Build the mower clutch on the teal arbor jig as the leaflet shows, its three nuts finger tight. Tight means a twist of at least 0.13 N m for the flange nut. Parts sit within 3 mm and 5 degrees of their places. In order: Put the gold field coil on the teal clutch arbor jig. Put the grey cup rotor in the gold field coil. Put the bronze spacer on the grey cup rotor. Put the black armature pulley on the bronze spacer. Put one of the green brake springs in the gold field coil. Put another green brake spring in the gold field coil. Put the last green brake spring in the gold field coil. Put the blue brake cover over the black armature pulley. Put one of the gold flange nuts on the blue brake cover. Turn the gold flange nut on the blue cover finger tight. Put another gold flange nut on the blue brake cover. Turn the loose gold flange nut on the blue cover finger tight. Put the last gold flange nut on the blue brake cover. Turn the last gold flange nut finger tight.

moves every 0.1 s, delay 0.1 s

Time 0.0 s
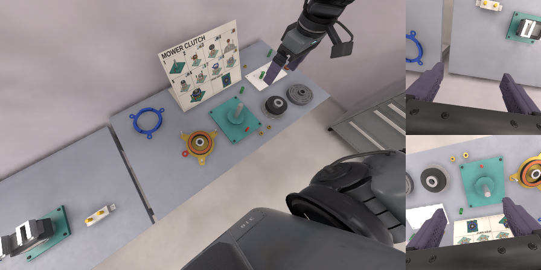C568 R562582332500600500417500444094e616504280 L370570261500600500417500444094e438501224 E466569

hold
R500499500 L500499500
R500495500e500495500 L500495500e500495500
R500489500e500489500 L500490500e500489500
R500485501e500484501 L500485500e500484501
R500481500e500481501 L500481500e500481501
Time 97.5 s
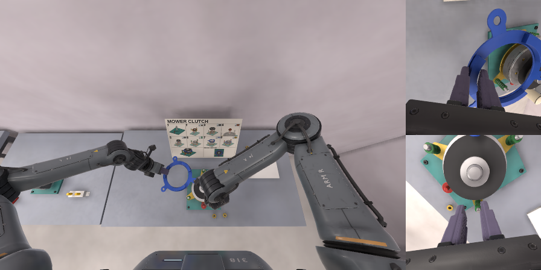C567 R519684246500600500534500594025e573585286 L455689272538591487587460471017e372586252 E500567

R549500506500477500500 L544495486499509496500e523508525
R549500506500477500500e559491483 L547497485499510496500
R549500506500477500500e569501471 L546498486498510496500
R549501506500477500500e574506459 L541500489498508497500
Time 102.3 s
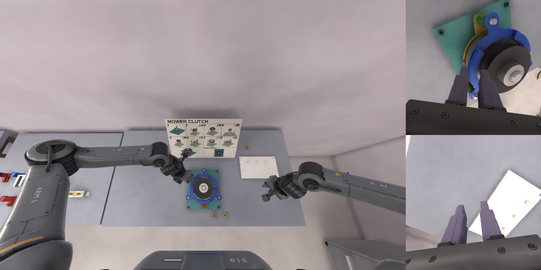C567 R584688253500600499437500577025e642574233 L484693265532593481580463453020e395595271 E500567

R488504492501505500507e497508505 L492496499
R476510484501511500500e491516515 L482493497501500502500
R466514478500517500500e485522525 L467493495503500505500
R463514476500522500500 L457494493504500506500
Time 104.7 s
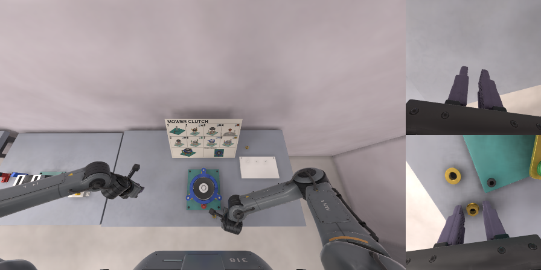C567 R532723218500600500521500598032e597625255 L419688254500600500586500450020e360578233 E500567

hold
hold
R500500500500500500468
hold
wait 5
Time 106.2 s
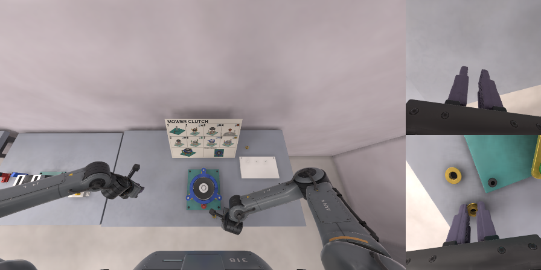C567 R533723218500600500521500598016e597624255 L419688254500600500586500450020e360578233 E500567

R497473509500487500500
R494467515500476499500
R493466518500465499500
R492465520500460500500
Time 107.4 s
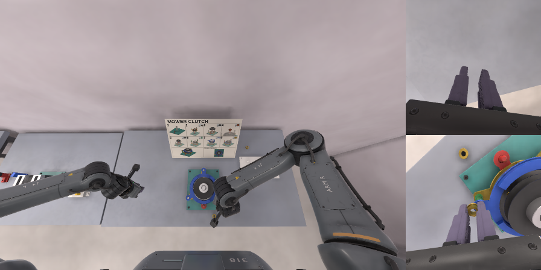C567 R524695240500600500405500530016e580598281 L419688254500600500586500450020e360578233 E500567

R497508504e504508496
R500506500
R501502500
hold
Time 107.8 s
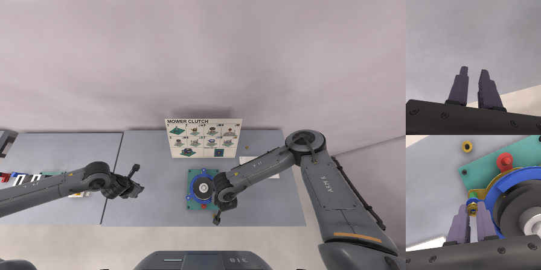C567 R523697242500600500402500521016e581600280 L419688254500600500586500450020e360578233 E500567

hold
hold
hold
R500503500
R499506500
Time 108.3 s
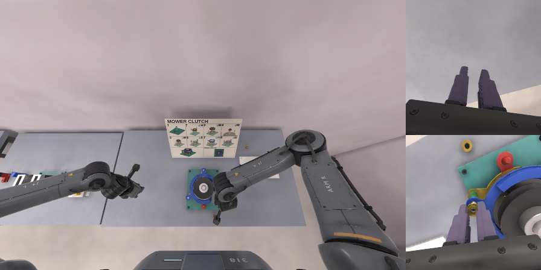C567 R523697242500600500402500521016e581600280 L419688254500600500586500450020e360578233 E500567

R499506500
R500505500500503501500
R501503500500518501500
R500502500500535500500
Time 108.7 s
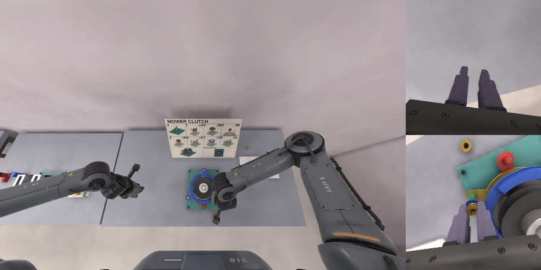C567 R523700242500600500403500526016e582602278 L419688254500600500586500450020e360578233 E500567

R500500500500545500500
R499500500500550500500
R499500499500552500500
R499501499500553500500
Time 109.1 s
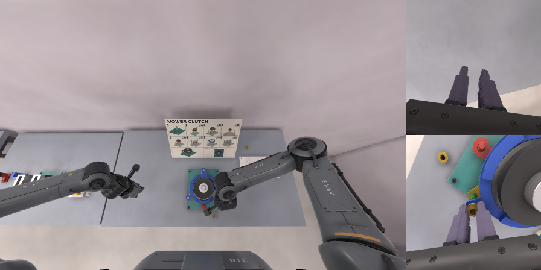C567 R523700242500600500435500576016e585606276 L419688254500600500586500450020e360578233 E500567

R499501498500553500500e503506496
R500501498500553501500e501500499
R501501498500552501500
R501501499500552500500e501499501
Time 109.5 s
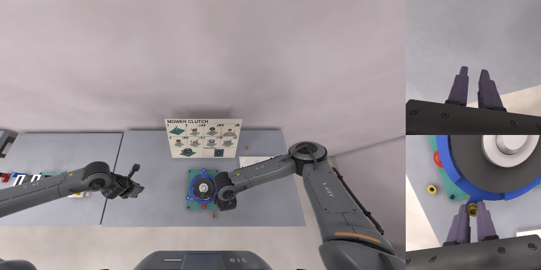C567 R523700242500600500520500598016e587609273 L419688254500600500586500450020e360578233 E500567

R501501499499552500500
R501501500499553500500e501500500
R501501501500553500500e499499501
R500501501500552500500e500501499
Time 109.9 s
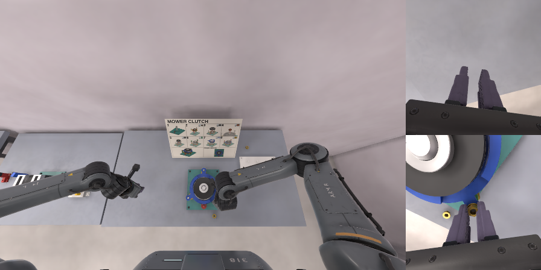C567 R523700242500600500584500554016e587608273 L419688254500600500586500450020e360577233 E500567

R500501500500552500500e498499501
R500501499500553500500
R500502499500553500500e499500501
R500502499500553500500e499499501
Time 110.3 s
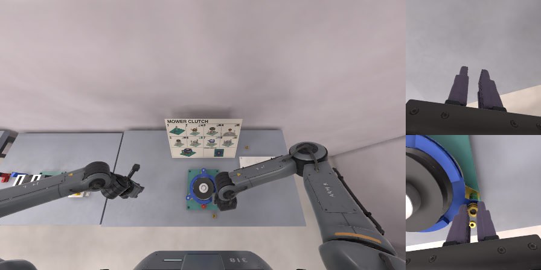C567 R523700242500600500599500487016e587609272 L419688254500600500586500450020e360578233 E500567

R500502499499552500500e502503498
R500502499499552500500e501501500
R500502499500553500500
R500502499500553500500e499499501
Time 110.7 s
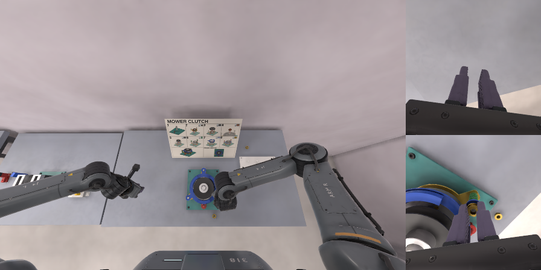C567 R523700242500600500551500414016e587610272 L419688254500600500586500450020e360577233 E500567

R500502499500552500500e500498502
R500502499499552500500e500499500
R500502499499553500500e501500500
R500502499500552500500
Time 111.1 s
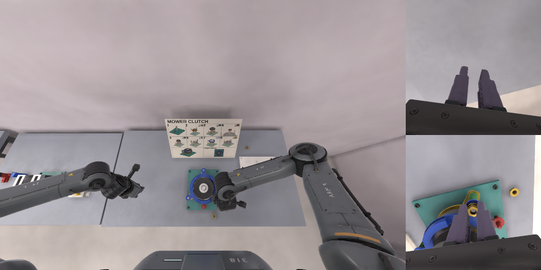C567 R523700242500600500474500404016e587609273 L419688254500600500586500450020e360578233 E500567

R500502499500547500500e503505496
R500502499500539501500e500497502
R500502499500523501500
R500501499500508500500
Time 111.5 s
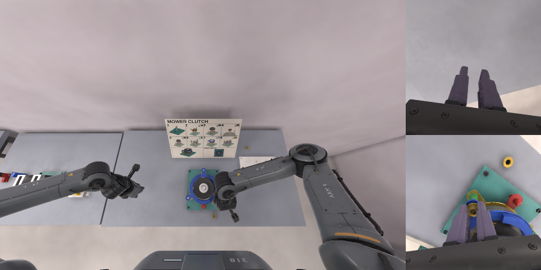C567 R523700242500600501421500439016e587609273 L419688254500600500586500450020e360578233 E500567

hold
hold
R500501499499499500510
hold
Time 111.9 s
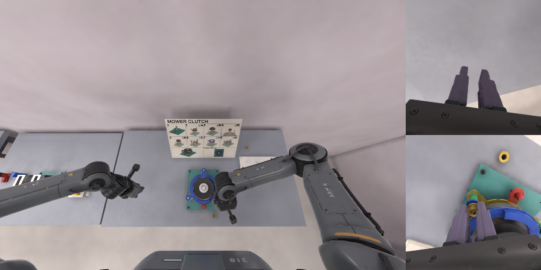C567 R523700242500600500419500441016e587609273 L419688254500600500586500450020e360578233 E500567

R500501499500500500500
hold
hold
hold
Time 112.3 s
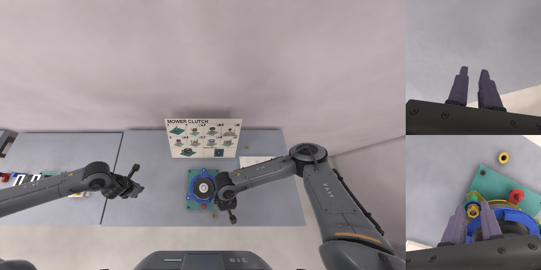C567 R523700242500600500419500441026e587609272 L419688254500600500586500450020e360577233 E500567

R500500500500496500500
R500500500500481500500
R500499500500464500500e494490508
R500499501500452500500
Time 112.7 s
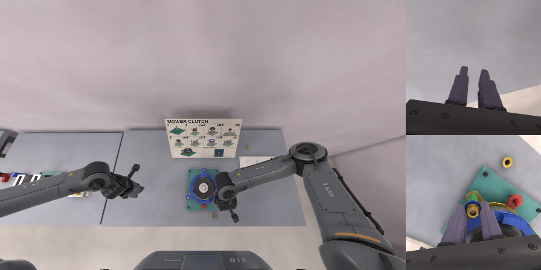C567 R523700241500600500439500421026e586607274 L419688254500600500586500450020e360577233 E500567

R500500501500447500500
R500500500500446500500e490487510
R500500499500446500500
R500500500500446500500
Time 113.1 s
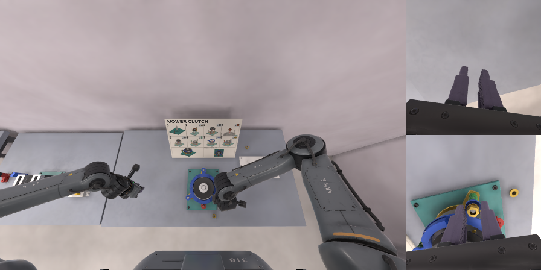C567 R523700242500600500506500400026e583603277 L419688254500600500586500450020e360577233 E500567

R500500500500445500500e487486509
R500500500500445500500
R500499500500446500500e492491505
R500500500500446500500e496496502
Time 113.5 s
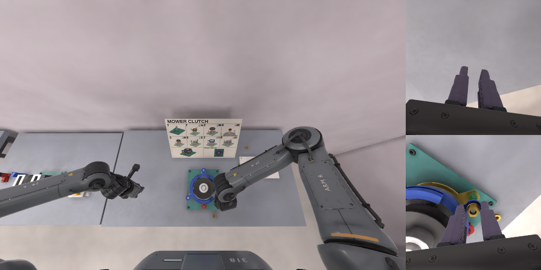C567 R523700242500600500584500445026e577597282 L419688254500600500586500450020e360577233 E500567

R500500500500445500500e499500500
R500500500500446500500e499499500
R500500500500446500500e500500500
R500500501500445500500e500500500
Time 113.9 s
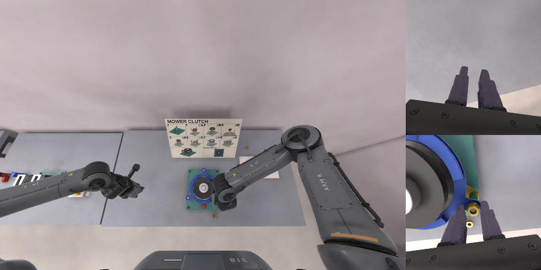C567 R523700242500600500597500525026e577596282 L419688254500600500586500450020e360578233 E500567

R500500500500445500500e503503498
R500500500500445500500
R500500500500446500500e501501500
R500500500500446500500 L500500500
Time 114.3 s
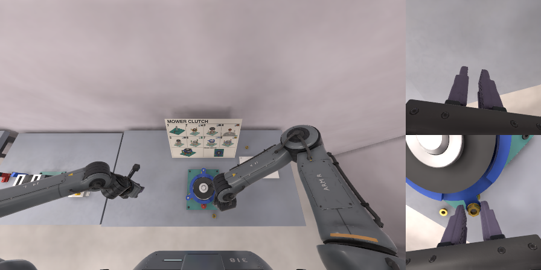C567 R523700242500600500546500589026e577597282 L419688254500600500586500450020e360578233 E500567

R501500499500446500500e503502499
R500500501500445501500
R500500500500445500500e502501499
R500500500500445500500
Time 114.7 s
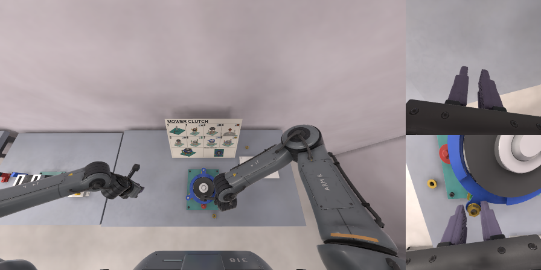C567 R524700242500600500475500597026e577596282 L419688254500600500586500450020e360578233 E500567

R500500499500447500500e501501500
R500500501500452500500e501501500
R500500499500459500474
R499500501500476500500
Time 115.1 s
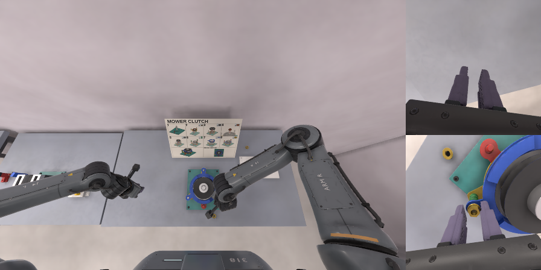C567 R523700242500600500412500547026e576595283 L419688254500600500586500450020e360577233 E500567

R500500500
R501500500500501500500
R500500500500505500500
R500500500500518500500
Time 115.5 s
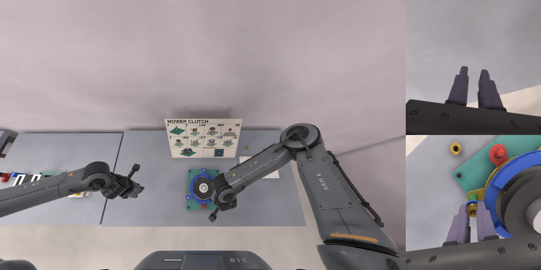C567 R523700242500600500410500544016e575595283 L419688254500600500586500450020e360577233 E500567

R500500500500532500500
R500500500500543500500
R500500500500549500500
R500500500500551500500
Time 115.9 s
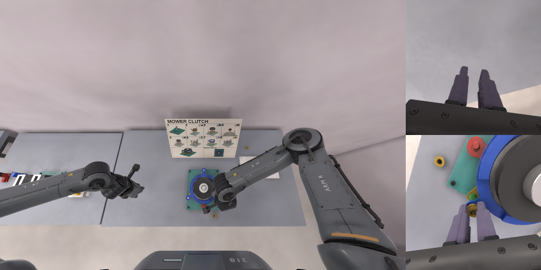C567 R523700242500600500451500587016e580600280 L419688254500600500586500450020e360577233 E500567

R501500500500551500500
R501500500500551500500
R501500500500552500500
R501500499500552500500
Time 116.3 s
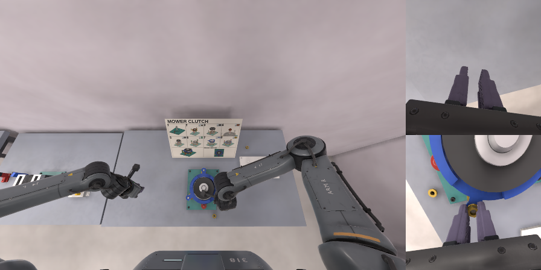C567 R523700242500600500528500596016e585606276 L419688254500600500586500450020e360577233 E500567

R501500499500551500500
R500500499500551500500e506509492
R500500499500551500500e500500500
R500500499500551500500e500499501
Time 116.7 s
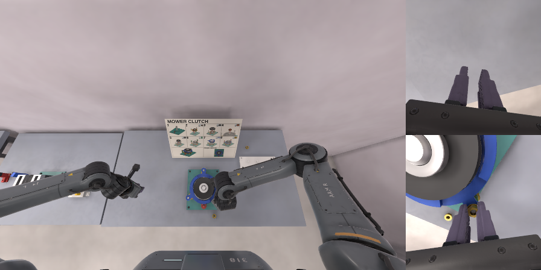C567 R523700242500600500587500549016e587609273 L419688254500600500586500450020e360578233 E500567

R500500499500552500500e502503498
R500500499500552500500e501500501
R500500499500551500500
R500500499500551500500e499498502
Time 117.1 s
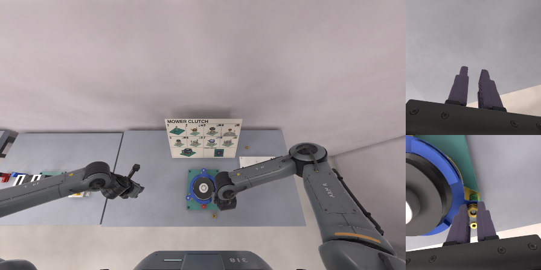C567 R523700242500600500596500473016e587610272 L419688254500600500586500450020e360578233 E500567

R500500499500552501500e500498501
R500500499500552501500e500498501
R500500499500551501500e500499501
R499500499500551500500e501501500
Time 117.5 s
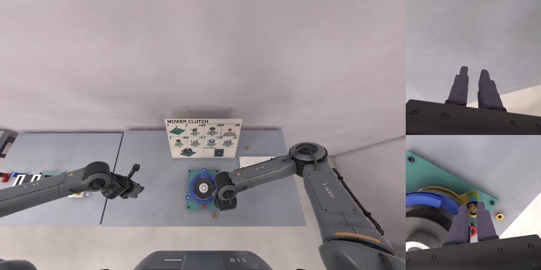C567 R524700242500600500548500413016e587609273 L419688254500600500586500450020e360578233 E500567

R499500499500551500500e499499501
R499500499500552501500
R499500499500552501500e502501499
R499500500500551501500e500498502
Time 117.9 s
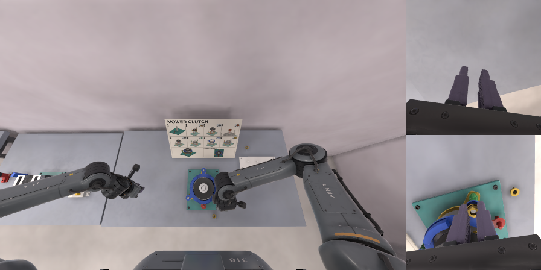C567 R524701242500600501472501404016e587610272 L419688254500600500586500450020e360578233 E500567

R499500500499550500500
R499500500500545500500
R499500500500537501510e506506494
R500500500500523501500
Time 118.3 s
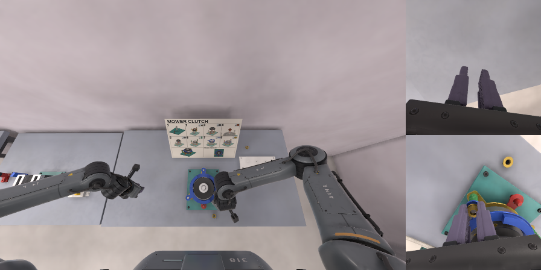C567 R523700242500600500418500442016e588612271 L419688254500600500586500450020e360577233 E500567

R500500500500509500500
R500500500500502500500
hold
R500500500
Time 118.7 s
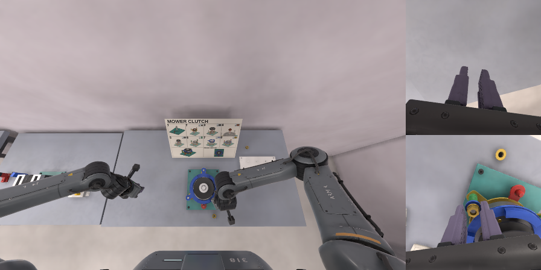C567 R523700242500600500414500449026e589612270 L419688254500600500586500450020e360577233 E500567

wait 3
R500500500500481500500
R500500500500462500500
R500500500500452500500e494489509
R500500500500448500500
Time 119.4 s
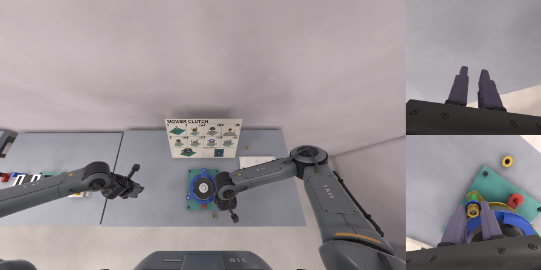C567 R523700242500600500439500421026e587609273 L419688254500600500586500450020e360577233 E500567

R499499501500446500500
R500500500500445500500e490487511
R501500500500445500500
R500500500500446500500
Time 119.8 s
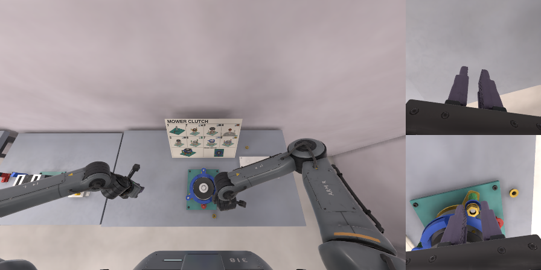C567 R523700242500600500517500401026e583604277 L419688254500600500586500450020e360577233 E500567

R500500499500446500500e488486509
R500500500500446500500
R500499501500445500500
R500500500500445500500e492492505
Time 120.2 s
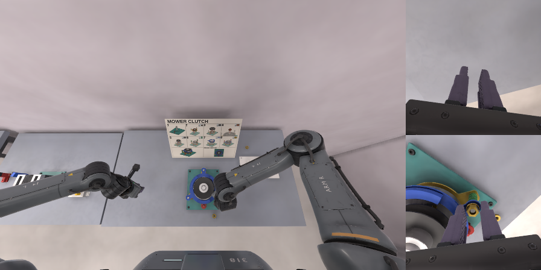C567 R523701242500600500578500437026e580599280 L419688254500600500586500450020e360578233 E500567

R500500500500446500500e496496503
R500500500500446500500e499500500
R500499500500445500500e499499500
R500500500500446500500e500500500
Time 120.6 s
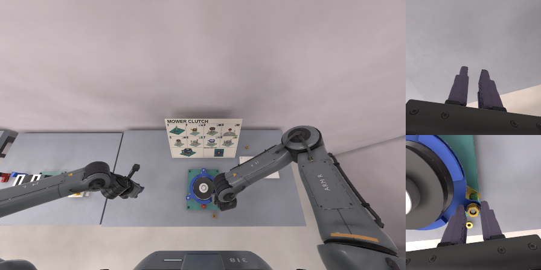C567 R523700242500600500599500516026e577597282 L419688254500600500586500450020e360577233 E500567

R500500500500446500500e499500500
R500500500500446500500e501500500
R500500500500445500500e499498501
R500500500500445500500e500500500
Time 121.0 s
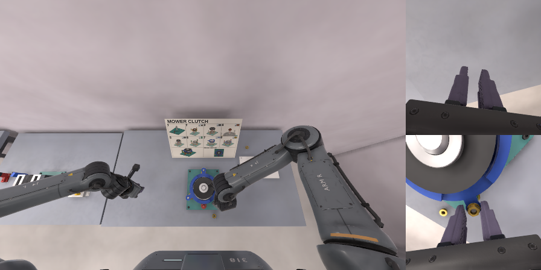C567 R523700242500600500546500589026e577597282 L419688254500600500586500450020e360578233 E500567

R500500500500445500500e500499501
R500500500500446500500e503502499
R500500500500446500500e501499501
R500500500500446500500e503502499
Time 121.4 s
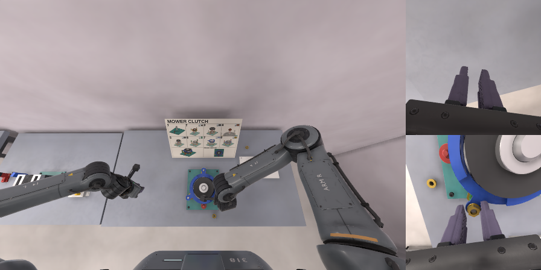C567 R523700242500600500475500597026e577597282 L419688254500600500586500450020e360578233 E500567

R500500500500451500500
R500500500500460500474
R500500501500477500500
R500500500
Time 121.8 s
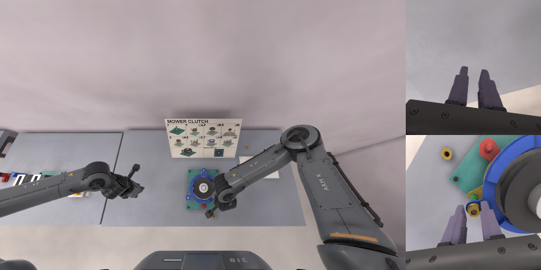C567 R523700242500600500417500555026e576596282 L419688254500600500586500450020e360578233 E500567

hold
R500500500500504500500
R500500500500518500500
R500500500500532500500
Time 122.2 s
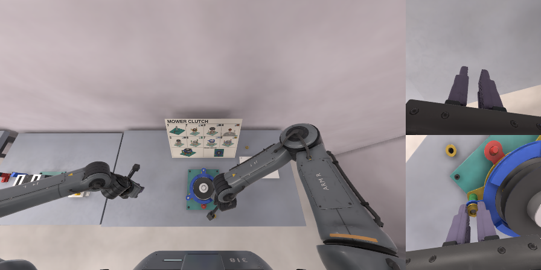C567 R523700242500600500417500555016e576596282 L419688254500600500586500450020e360578233 E500567

R500500500500543500500
R500500500500548500500
R500500500500550501500
R500500500500551501500
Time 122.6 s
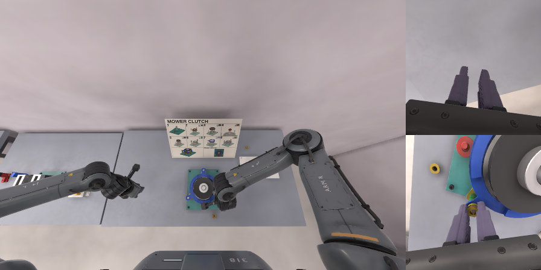C567 R523700242500600500459500591016e580600280 L419688254500600500586500450020e360578233 E500567

R500500500500551500500
R500500500500551500500
R500500500500551500500
R500500499500550500500
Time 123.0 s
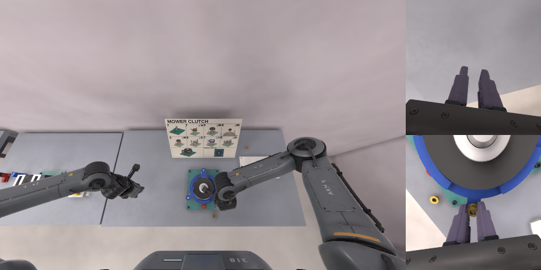C567 R523700242500600500535500594016e585606275 L419688254500600500586500450020e360578233 E500567

R500500499500551500500
R500500499500551500500e501501499
R500500499500551500500e499498502
R500500499500551500500e501501500
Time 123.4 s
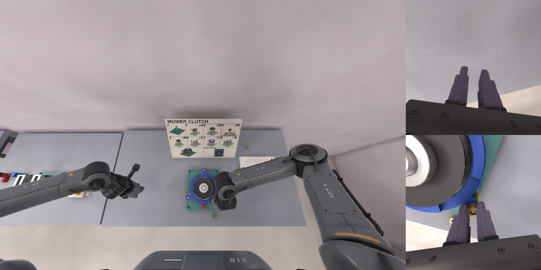C567 R523701242500600500594500533016e587610272 L419688254500600500586500450020e360578233 E500567

R500500499500551500500e500499502
R500500499500550500500
R500500499500550500500e500499501
R500500499499551501500e501498501
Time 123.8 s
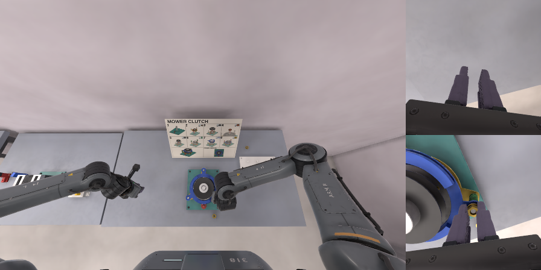C567 R523701242500600501591500458016e587610272 L419688254500600500586500450020e360577233 E500567

R500500499499551501500e500498501
R500500499500551500500e500499501
R500500499500551500500
R500500499500551500500e500500500
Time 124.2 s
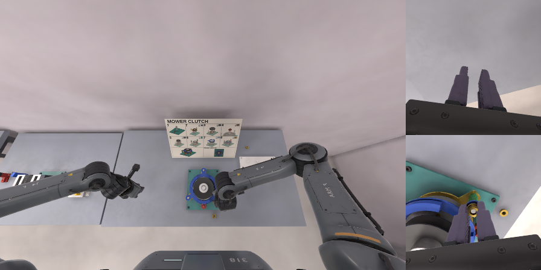C567 R523701242500600500544500410016e587609273 L419688254500600500586500450020e360578233 E500567

R500500500500551500500e499499502
R500500500500550500500e500499501
R500500500500550500500e500499501
R500500500500550501500
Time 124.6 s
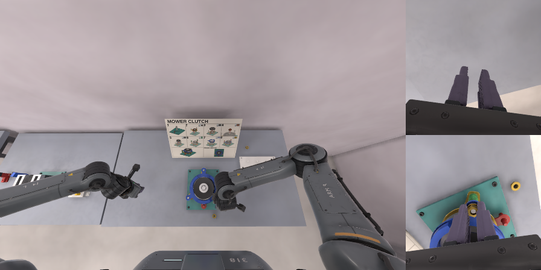C567 R523701242500600500469500405016e587610272 L419688254500600500586500450020e360578233 E500567

R500500500500545501500e506507494
R500500500500537500510
R500500500500522500500
R500500500500509500500
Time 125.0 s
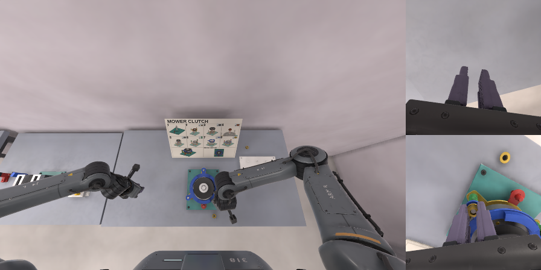C567 R523700242500600500414500449016e589612270 L419688254500600500586500450020e360577233 E500567

hold
hold
hold
hold
hold
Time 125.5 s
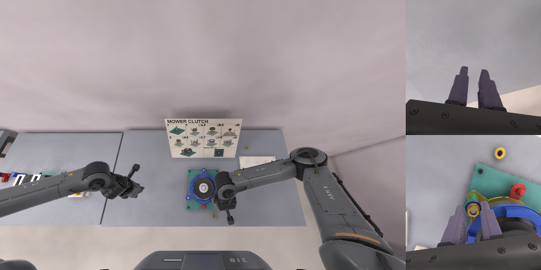C567 R523701242500600500412500452026e589612270 L419688254500600500586500450020e360577233 E500567

R500500500500481500500
R500500500500462500500e497491507
R500500500500452500500
R500500500500447500500
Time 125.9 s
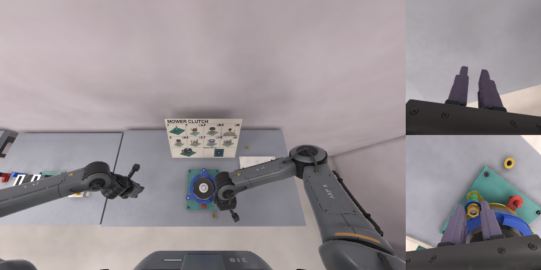C567 R524701242500600501444501417026e587610272 L419688254500600500586500450020e360578233 E500567

R499500500500445500500e492487511
R500500500500446500500
R500500500500446500500
R500500499500445500500e488486511
